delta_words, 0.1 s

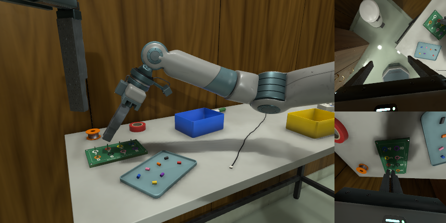R -174 232 565, -54 84 -7, 20 4 -98, 6. L -147 68 222, 0 100 0, 31 0 95, 128. Camera 287, -1 28 96, 100 2 0

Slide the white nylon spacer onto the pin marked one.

R down 7 away 1 tipnear 3 cw 3 tipleft 2 close 2 L right 0 tipaway 0
